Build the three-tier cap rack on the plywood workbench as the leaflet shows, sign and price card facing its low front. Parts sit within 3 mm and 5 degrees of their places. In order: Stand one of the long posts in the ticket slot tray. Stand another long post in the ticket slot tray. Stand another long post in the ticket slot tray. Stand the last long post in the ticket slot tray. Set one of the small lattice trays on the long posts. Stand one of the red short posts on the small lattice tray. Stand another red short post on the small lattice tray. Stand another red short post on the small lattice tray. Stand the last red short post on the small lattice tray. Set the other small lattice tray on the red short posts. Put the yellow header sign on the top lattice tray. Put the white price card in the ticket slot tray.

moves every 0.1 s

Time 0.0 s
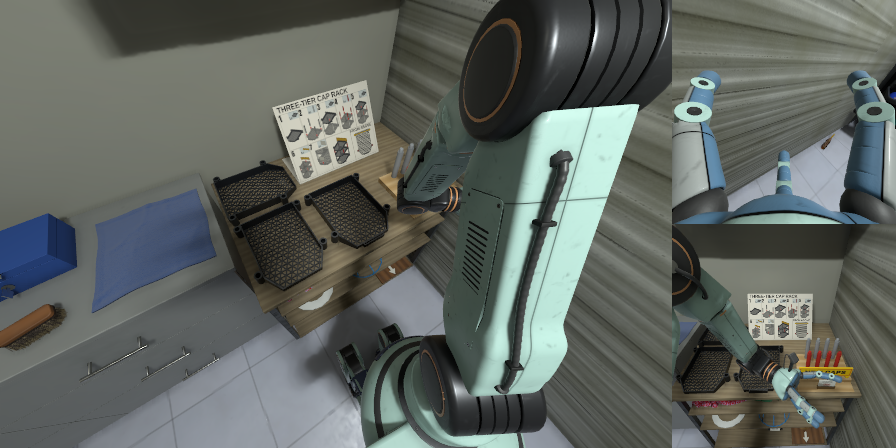C555 R608603333599506492490531406142t500418647i571541647m429541647e543521300

Rt500501500i499500500m501500500
R500502501502501501500t500512500i490494500m510494500
R499505502505503503500
R497510505511507506500t500510499i491495499m509495499
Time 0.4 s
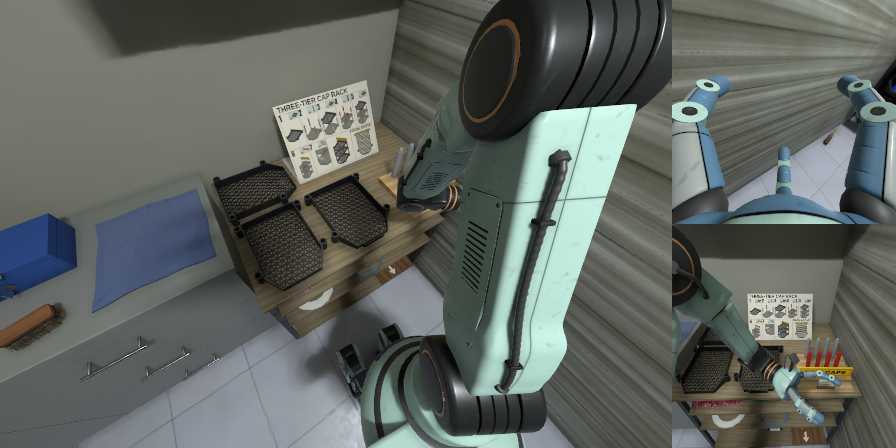C555 R608604333599509490488534407127t500428647i562536647m438536647e543521300

R495515509517511509500t500507499i491495499m509495499
R492517513522514511500t500506500i490495500m510495500
R490517516524515513500t500505500i490494500m510494500
R487517519525516513500t500506500i489494500m511494500
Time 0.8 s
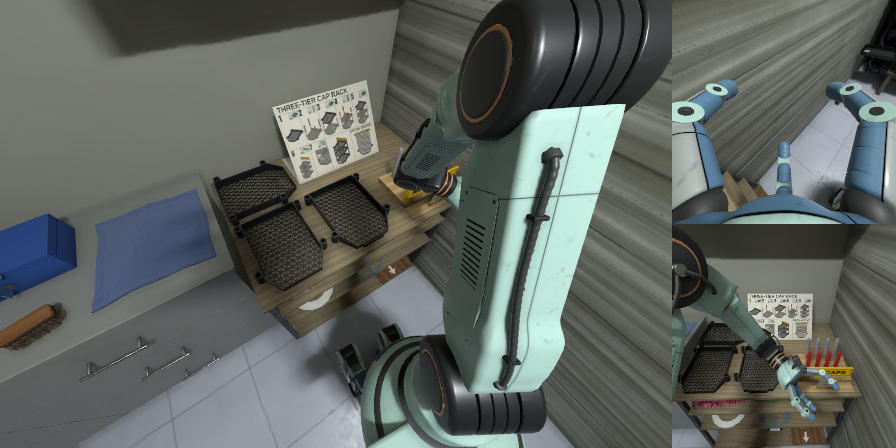C555 R604613339592532476461559429102t500437647i550529647m450529647e543522302

R485515522525516513500t500507500i490494500m510494500
R482513526525516513500t500508500i490494500m510494500
R481511528524516512500t500509500i490494500m510494500
R480509532525516512500t500509500i490494500m510494500
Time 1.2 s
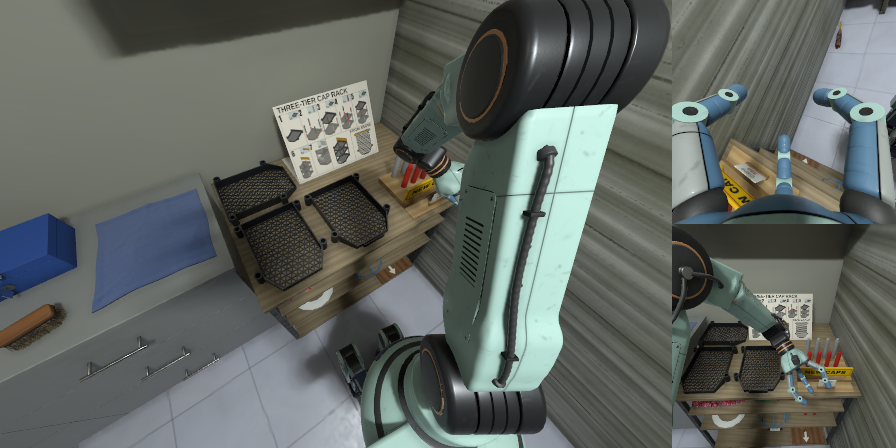C555 R597618348579554471438569462080t500446647i539523647m461523647e544523304

R479508535525516512500t500509500i490494500m510494500
R478506537524517513500t500511500i490494500m510494500
R477505539524517513500t500512500i489494500m511494500
R477504542524517513500t500512500i496497500m504497500
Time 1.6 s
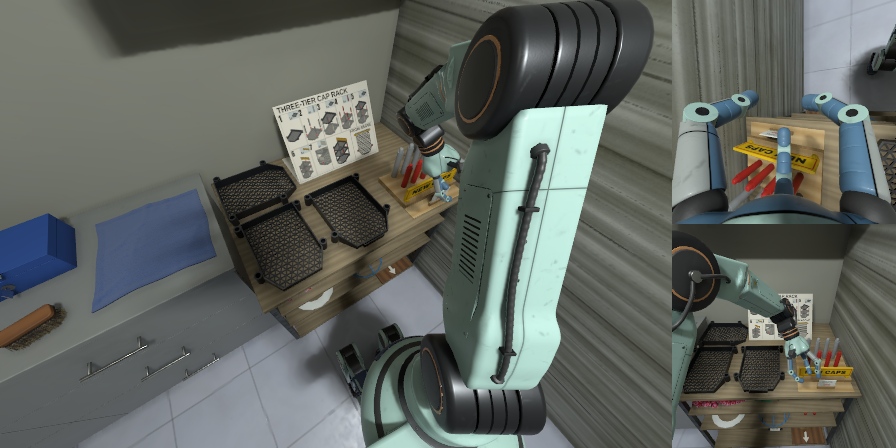C555 R586622367558579480421560510049t500461647i525515647m475515647e545525306

R476503544523517513500t500512500i495497500m505497500
R476502546522517513500t500509500i499499500m501499500
R477502547522517513500t500507497i487493495m513493495
R478502547522517514500t500504500i499499500m501499500
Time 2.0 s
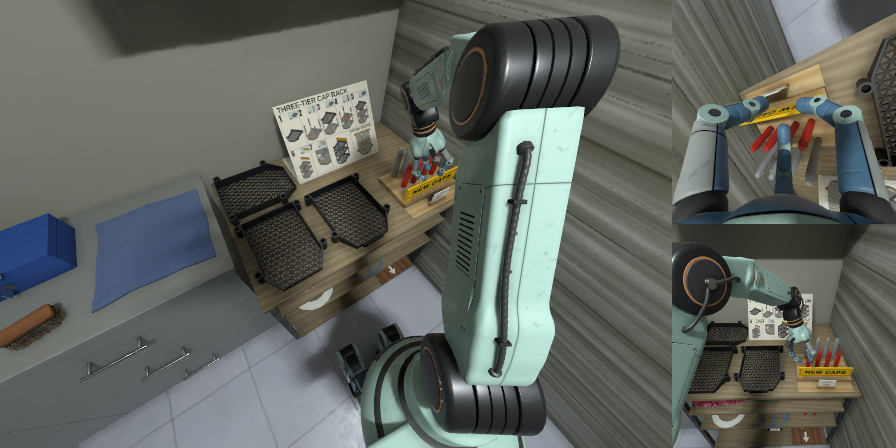C555 R575624387538592496419535547030t500473645i518511645m482511645e546528310

R479502547521517514500t500509497i489494495m511494495
R479502547520516514500t500518493i480489488m520489488
R480502548520516514500t500501500i499499500m501499500
R482501547520516515500t500492504i512507506m488507506
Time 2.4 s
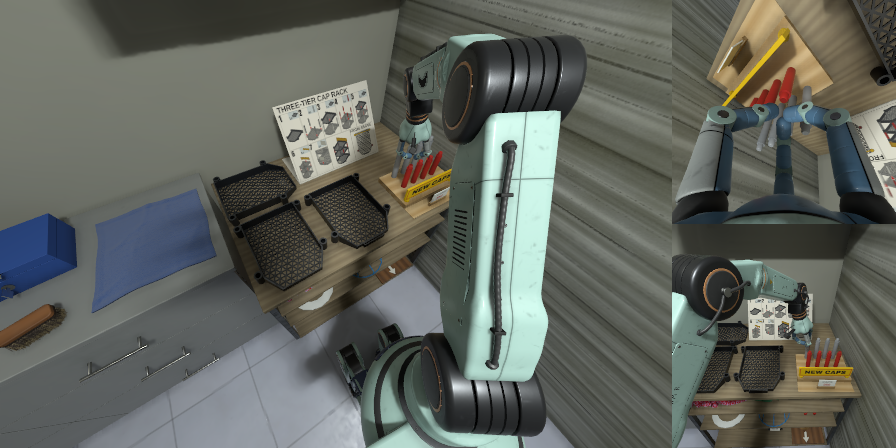C555 R565625409520597517431501572011t500482643i510505641m490505641e547533316

R484500544518515514500
R487499535515512512500
R491500524510508508500
R496500512506504505500
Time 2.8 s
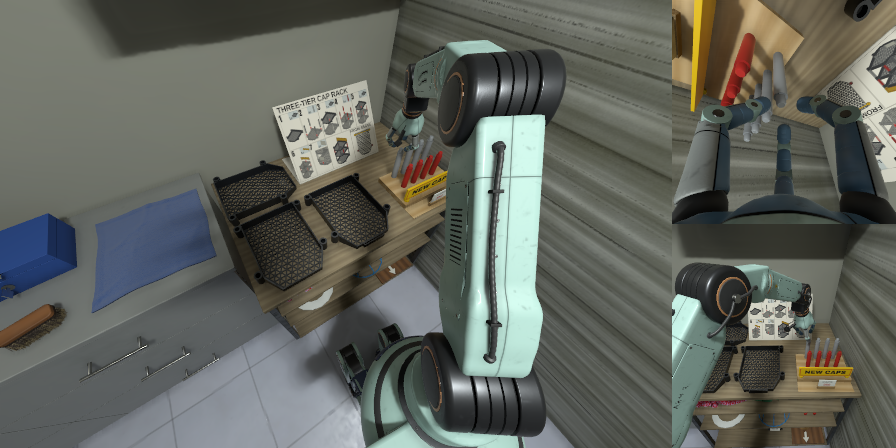C555 R560624423509594533445477580035t500474647i522513647m478513647e548537320

R498501505
hold
hold
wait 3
R502504501500501500500
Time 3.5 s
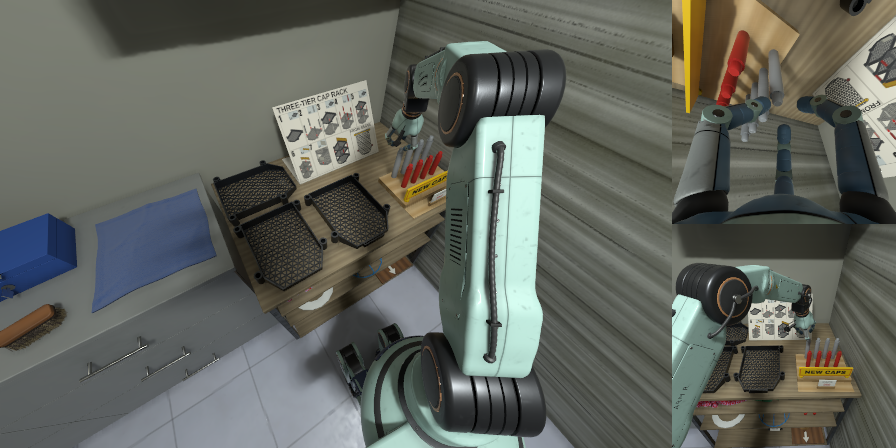C555 R560624424508594534446475580035t500474647i522513647m478513647e548537320

R504508504
R508516507500502500500
R509522509500503500500t500501500i499499500m501499500
R507526507t500504499i494497498m506497498
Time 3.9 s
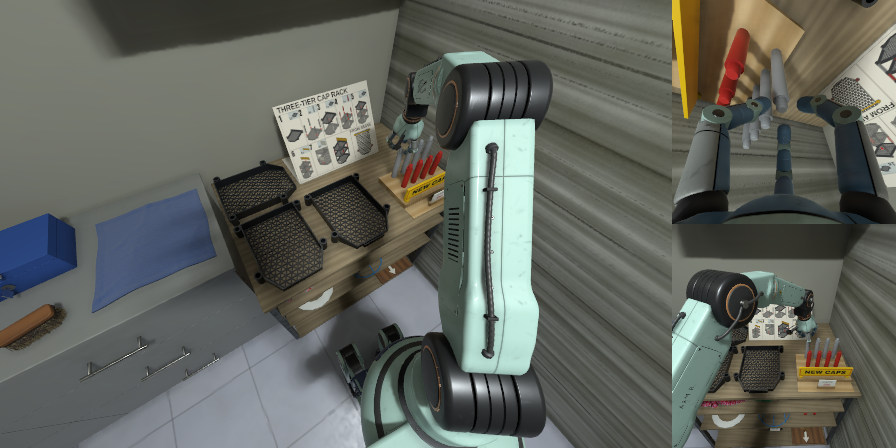C555 R562629426509594534448476582035t500474647i522513647m478513647e549541323

R503525503500501499500t500501500i499499500m501499500
R501519500t500503499i496497498m504497498
R500513500t500500501i501501501m499501501
R500506500
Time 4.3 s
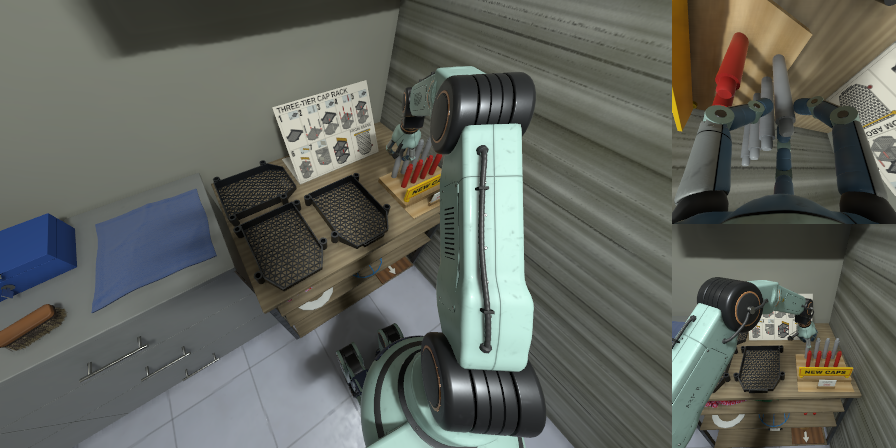C555 R564639427510594533449476582027t500477646i519510646m481510646e550545326

R500502500
hold
Rt500506500i496497500m504497500
hold
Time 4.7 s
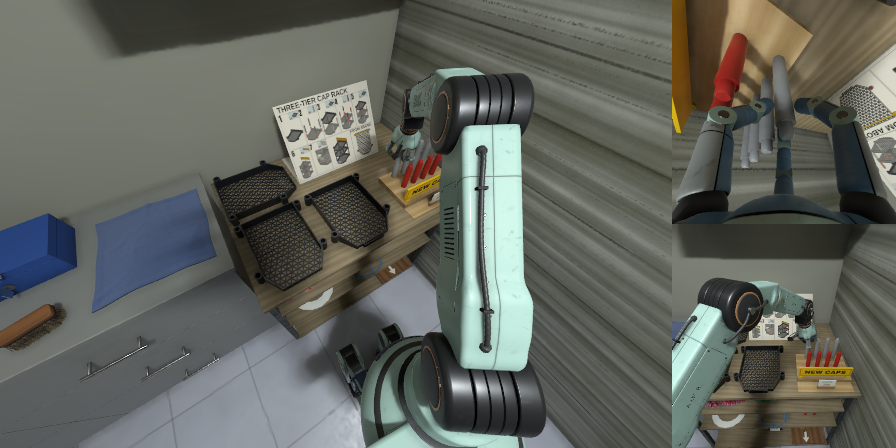C555 R564640427510594534449476582025t500480647i518511647m482511647e550545326

Rt500506500i495497500m505497500
Rt500502500i499499500m505497500
Rt500501499m505497499
Rt500505498i495496498m504498498
